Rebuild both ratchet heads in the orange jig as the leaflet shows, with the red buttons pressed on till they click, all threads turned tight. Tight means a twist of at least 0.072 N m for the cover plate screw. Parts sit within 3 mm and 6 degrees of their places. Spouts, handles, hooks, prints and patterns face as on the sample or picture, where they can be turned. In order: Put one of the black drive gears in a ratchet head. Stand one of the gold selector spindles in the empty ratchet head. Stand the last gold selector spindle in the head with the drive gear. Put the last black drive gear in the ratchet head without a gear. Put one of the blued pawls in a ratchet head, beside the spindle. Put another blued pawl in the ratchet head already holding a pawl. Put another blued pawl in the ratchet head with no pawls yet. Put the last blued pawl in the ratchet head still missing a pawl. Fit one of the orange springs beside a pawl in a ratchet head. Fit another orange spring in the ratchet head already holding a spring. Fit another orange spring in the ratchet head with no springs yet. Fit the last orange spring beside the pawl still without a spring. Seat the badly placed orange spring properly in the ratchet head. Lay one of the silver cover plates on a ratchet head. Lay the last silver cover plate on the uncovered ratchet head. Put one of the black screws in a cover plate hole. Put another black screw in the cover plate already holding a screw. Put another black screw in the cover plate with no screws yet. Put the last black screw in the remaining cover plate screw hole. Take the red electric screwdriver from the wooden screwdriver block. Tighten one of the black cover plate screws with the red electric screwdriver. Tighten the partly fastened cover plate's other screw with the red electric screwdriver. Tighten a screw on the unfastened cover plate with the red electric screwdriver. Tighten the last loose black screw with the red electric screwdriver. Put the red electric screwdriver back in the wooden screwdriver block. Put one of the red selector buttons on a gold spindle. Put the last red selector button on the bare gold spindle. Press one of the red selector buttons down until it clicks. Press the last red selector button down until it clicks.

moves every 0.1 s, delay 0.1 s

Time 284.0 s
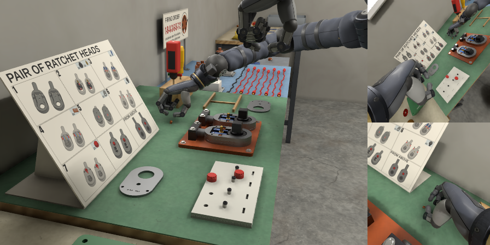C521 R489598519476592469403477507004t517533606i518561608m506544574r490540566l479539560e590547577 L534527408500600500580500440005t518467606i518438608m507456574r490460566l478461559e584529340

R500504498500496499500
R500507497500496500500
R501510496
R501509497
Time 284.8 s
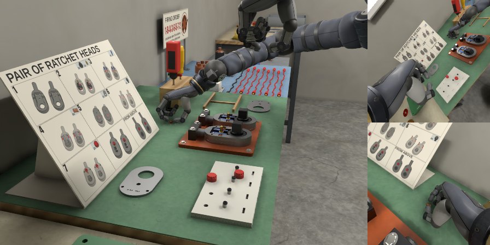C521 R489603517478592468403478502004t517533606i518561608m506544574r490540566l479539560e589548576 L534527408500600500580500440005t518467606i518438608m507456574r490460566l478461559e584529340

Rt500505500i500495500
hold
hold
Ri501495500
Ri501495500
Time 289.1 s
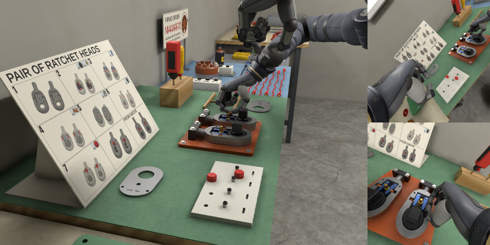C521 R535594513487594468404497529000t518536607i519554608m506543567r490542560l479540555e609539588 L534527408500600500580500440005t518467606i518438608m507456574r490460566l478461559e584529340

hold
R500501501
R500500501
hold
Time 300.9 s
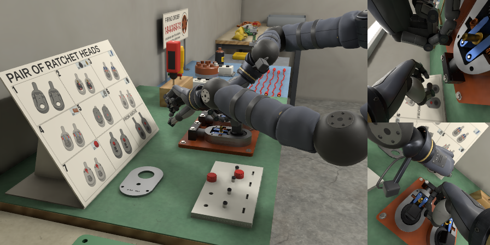C521 R528590486499599484400500506000t517538605i519554607m506544569r490541562l479540556e580545570 L488587488430569521497526404005t518467606i518438608m507456574r490460566l478461559e567560391

R500504498494485500500i499507501m500500502r500499503l500500502
R500504498494486500500t500498500m500500502
R501503498495488500500
R500502498497491500500m500500502l500499501
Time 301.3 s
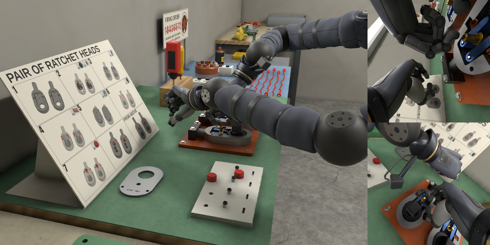C521 R528592485504597476401500485006t517532606i518562608m506545572r490540566l478540558e585545574 L488587488430569521497526403005t518467606i518438608m507456574r490460566l478461559e567560391

R500502499498496500500m500499501
R500502500m500499501
R500504500m500499501
R500506500l501500500
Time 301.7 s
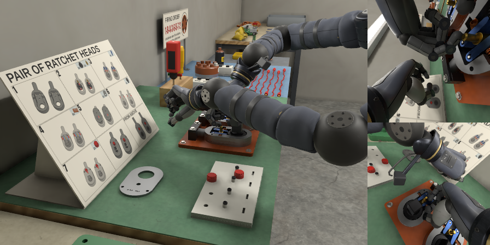C521 R528593485505597474402500480006t517532606i518563608m506544574r490540566l478539559e586545575 L488587488430569521497526403005t518467606i518438608m507456574r490460566l478461559e567560391

R501505500
R500503500
hold
hold
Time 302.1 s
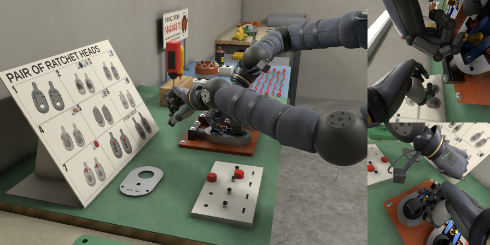C521 R528595485505597474402500480006t517532606i518563608m506543574r490540566l479539559e586546575 L488587488430569521497526403005t518467606i518438608m507456574r490460566l478461559e567560391

hold
R500501500501500497500
R500501500501500494500t500504500i500496500
Ri500495499
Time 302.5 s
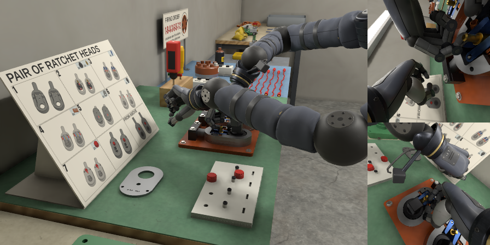C521 R528595485509596475402504480005t517533606i518562608m506543574r490540566l479539559e585546574 L489587488430569521497526403005t518467606i518438608m507456574r490460566l478461559e567560391

Rt500504500
Ri500495500
Rt500496500i500496500
Ri500496500
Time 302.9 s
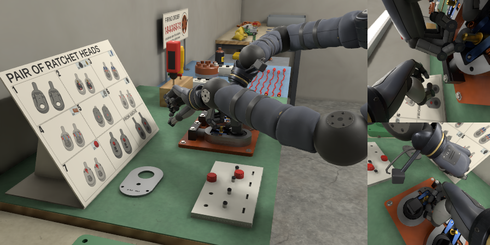C521 R528595485510596475402505480000t517536606i519556608m506543574r490540566l479539559e585546574 L489587488430569521497526403005t518467606i518438608m507456574r490460566l478461559e567560391

Ri500495500
Rt500502500i500499499m500500499
Rt500504499i500499498m500500497r500500497l500500498
Rt500505499i500499498m500500497l500500497
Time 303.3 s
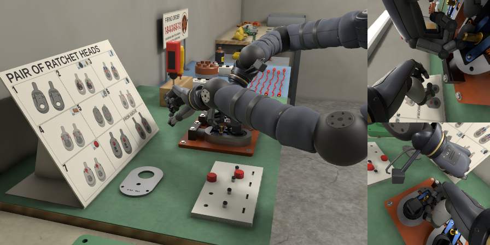C521 R528595485510596475402505480000t517535606i519553607m506543573r490540565l479539559e585546574 L489587488430569521497526403005t518467606i518438608m507456574r490460566l478461559e567560391

Rm500500497r500500497
Ri500499500m500500497r500500497l501500498
Rt500501501i500500501m500500503r500500503l500500503
Rt500503501i500499501
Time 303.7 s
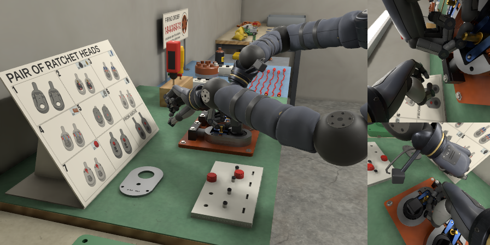C521 R528595485510596475402505480000t517538605i519552607m506543570r490540562l479539556e585546574 L488587488430569521497526403005t518467606i518438608m507456574r490460566l478461559e567560391

Rt500504501i500499501
Rt500504501
Rt500499500i500499500
Rt500502498i500497498m500500499r500500499l500500499
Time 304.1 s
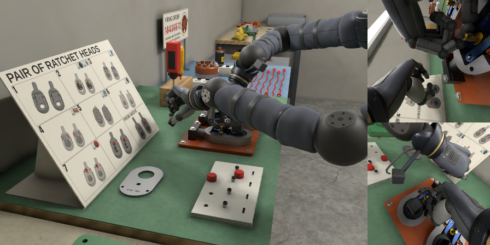C521 R528595485510596475402505480000t517540607i519552608m506543574r490540566l478539560e585545574 L489587488430569521497526403005t518467606i518438608m507456574r490460566l478461559e567560391

Rt501503498i501496498m500500497r500500497l501500497
hold
Rt500502499m500500497r500500497l501500497
Rt500503499m500500497r500500497
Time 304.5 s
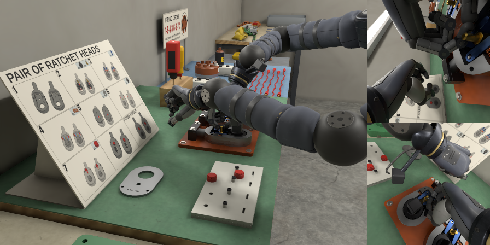C521 R528595485510596475402505480000t518540606i520551607m506543571r490540563l479539557e585546574 L488587488430569521497526403005t518467606i518438608m507456574r490460566l478461559e567560391

Rm500500497l500501498
Rm500500497r500501498
hold
Rt501500499i500500499m500500501r500500501l500500501
Rt500496500i499506500m500500505r500500503
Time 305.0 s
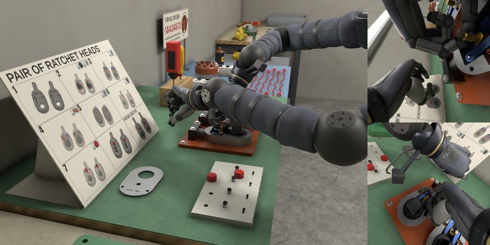C521 R528595485510596475402505480000t517540606i520551608m507543567r490541560l479540555e585545574 L488587488430569521497526403005t518467606i518438608m507456574r490460566l478461559e567560391

Rt500494501i499509501m500500506r500500504l500500503
Rt500494501i499508501m500500505r500500504l500500503
Rl500500502
Rt500496501l500500502
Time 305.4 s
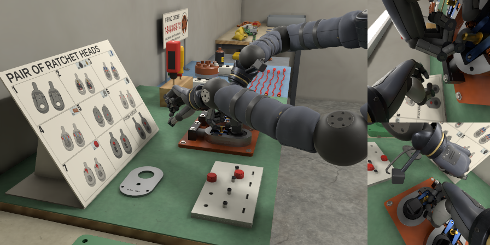C521 R528595485510596475402505480002t518535606i519560608m507543573r491540565l478540558e585545574 L488587488430569521497526403005t518467606i518438608m507456574r490460566l478461559e567560391

hold
Rl500499501
hold
R501499500
R501497500t499498500
R500495501
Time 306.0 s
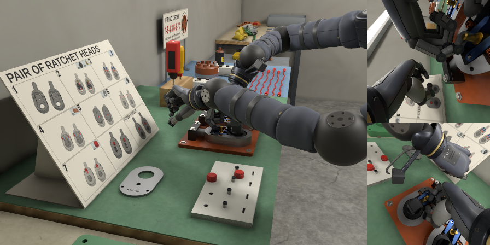C521 R528595485510596475402505480005t518532607i519561608m507543574r491540566l478539559e585545574 L488587488430569521497526403005t518467606i518438608m507456574r490460566l478461559e567560391

R500491501t500501500
R501488502
R501489502e500491502
R501493501
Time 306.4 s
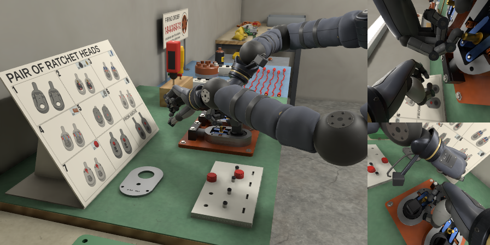C521 R528591485510596475402505480005t517532607i519561608m507543574r491540566l478539559e585543575 L488587488430569521497526403005t518467606i518438608m507456574r490460566l478461559e567560391

hold
R500499500
hold
hold
R500501500501502500500i499501500
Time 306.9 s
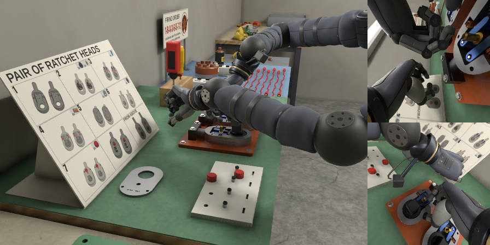C521 R528590486510596475402505480004t517533607i519561608m507543574r491540566l478539559e585542575 L488587488430569521497526403005t518467606i518438608m507456574r490460566l478461559e567560391

R500502500502506500500
R500503500504510501500
R500503500504513502500t500499500
R500503500504514502500
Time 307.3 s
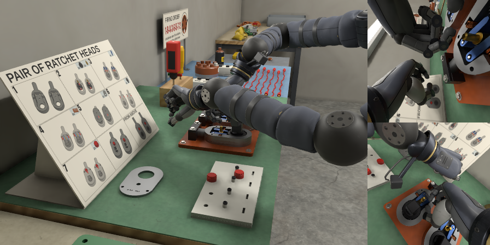C521 R528591486506597478401504491005t518533607i518562608m507543574r491540566l478539559e583543573 L488587488430569521497526403005t518467606i518438608m507456574r490460566l478461559e567560391

R500503501504515502500
R500503501505515502500
R500504500505514501500
R500503500504511501500
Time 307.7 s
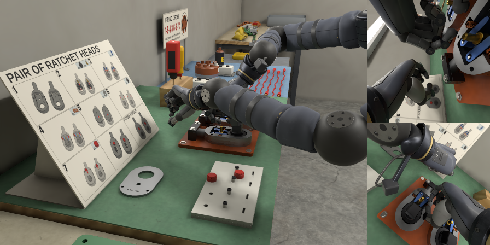C521 R528592486499599483401501513005t517532607i518562608m507543574r491540566l478539559e578546568 L488587488430569521497526403005t518467606i518438608m507456574r490460566l478461559e567560391

R500502500502508501500
R500503500501504500500
R500505500
R500506500
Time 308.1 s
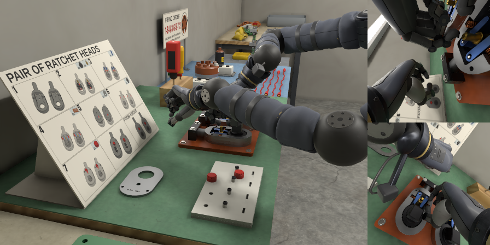C521 R527593487497599486403500523005t517532607i518562608m507543574r491540566l478539559e577547565 L488587488430569521497526403005t518467606i518438608m507456574r490460566l478461559e567560391

R500506500
hold
hold
Rt500504500i501496500
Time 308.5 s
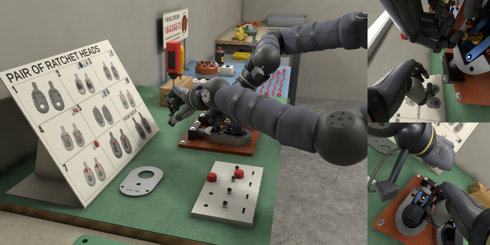C521 R527595487497599486403500522005t517532606i518561608m507543574r491540566l478539559e577548565 L489587488430569521497526403005t518467606i518438608m507456574r490460566l478461559e567560391

Rt500505500i501495500
R501501500i501495500
Ri500495500
Ri500495500
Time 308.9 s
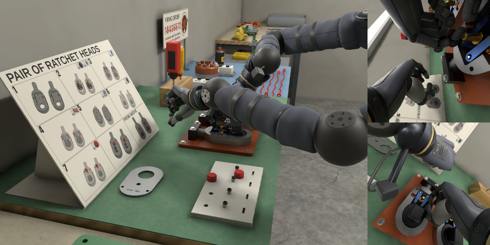C521 R528595487497599486403500522000t518537606i519556608m507543574r491540566l478539559e577548565 L489587488430569521497526403005t518467606i518438608m507456574r490460566l478461559e567560391

Rt500497500i499500500
Rt500499499i500498499
Rt501502498i501498498m500500497r500500497l501500497
Rt501503498i501496498
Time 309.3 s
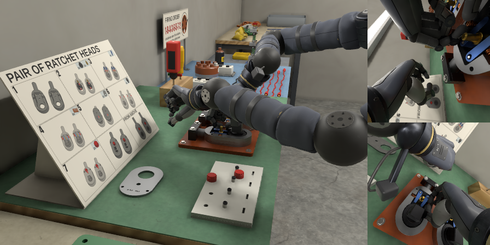C521 R527595487497599486403500522000t518536606i519554607m507543573r491540565l478539559e577548566 L488587488430569521497526403005t518467606i518438608m507456574r490460566l478461559e567560391

Rt500503499m500500497
Rm500500497r500500497l501501498
Rm500500497l501501498
Rm500500497r499500497l500500498
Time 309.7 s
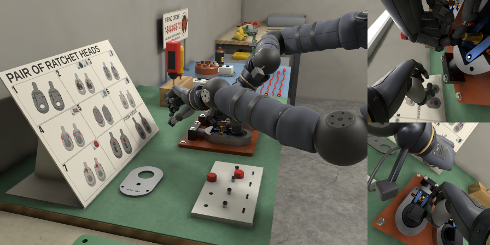C521 R527595487497599486403500522000t518536606i519554607m507543568r491540561l479540555e577548566 L488587488430569521497526403005t518467606i518438608m507456574r490460566l478461559e567560391

Rm500500497r499501497l500500498
hold
hold
Rm500501498r500501499l500501499
R501499499
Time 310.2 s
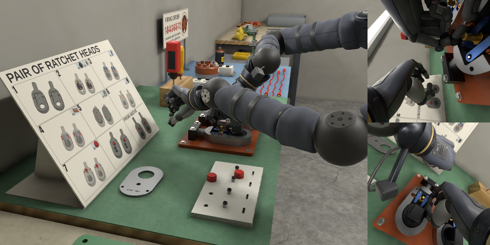C521 R527595487497599486403500522000t518536606i519554607m507544566r490541558l479540553e577548566 L488587488430569521497526403005t518467606i518438608m507456574r490460566l478461559e567560391

R501497499
R500496499r500501499
R500496499500500501500
R501497500i500497499m500500501r500501500
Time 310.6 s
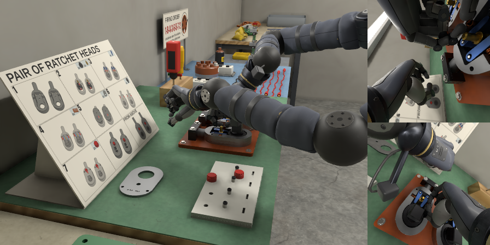C521 R528594486497599486403500522000t518538605i520552606m507544564r490542557l478541553e577548565 L488587488430569521497526403005t518467606i518438608m507456574r490460566l478461559e567560391

Rm500500502r500500501l500500501
Rr500500502
Rt500501500i500498500
Rt500502500
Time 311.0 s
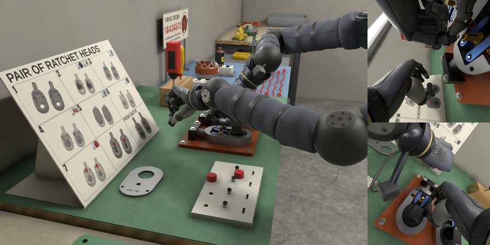C521 R528594486497599486403500522000t518538605i519551607m507544566r490542559l478541554e577548566 L488587488430569521497526403005t518467606i518438608m507456574r490460566l478461559e567560391

Ri500497499m500500499r500500499l501500499
R500498500t500503499
R500496500t500501500i500499500
R500496500i500499500m500500501r500500501l500500501
Rt500501500m500500502
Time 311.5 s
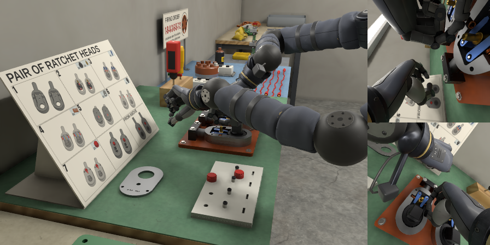C521 R528593487497599486403500522000t517539606i519551607m507544566r490542559l479541553e577547566 L488587488430569521497526403005t518467606i518438608m507456574r490460566l478461559e567560391

Rt500502499i500498499
Rm500500502r500499501l500499501
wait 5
R500497500
R500495500
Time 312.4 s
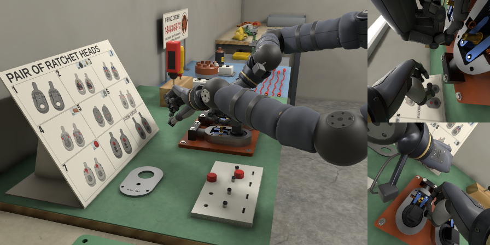C521 R528592487497599486403500522000t517539606i519551607m507544568r490541560l478540554e577547566 L488587488430569521497526403005t518467606i518438608m507456574r490460566l478461559e567560391

R500494500
R500494500
hold
hold
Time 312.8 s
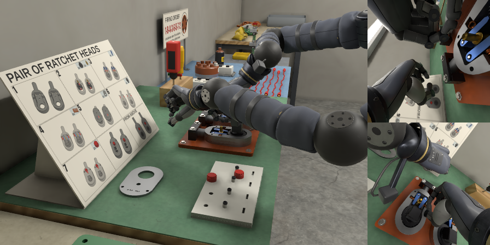C521 R527590487497599486403500522000t517539606i519551607m507544568r490541560l478540554e576546566 L488587488430569521497526403005t518467606i518438608m507456574r490460566l478461559e567560391

hold
R501498499
R501495499
R500489500
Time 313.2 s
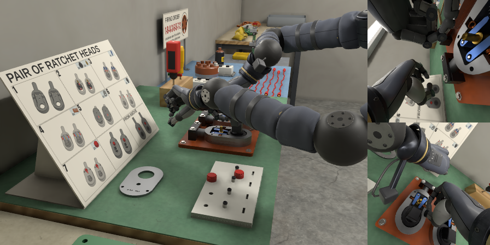C521 R528589486497599486403500522000t517539606i519551607m507544568r490541560l478540554e576546566 L488587488430569521497526403005t518467606i518438608m507456574r490460566l478461559e567560391

R500484500
R500481500
R500481500
R500487500
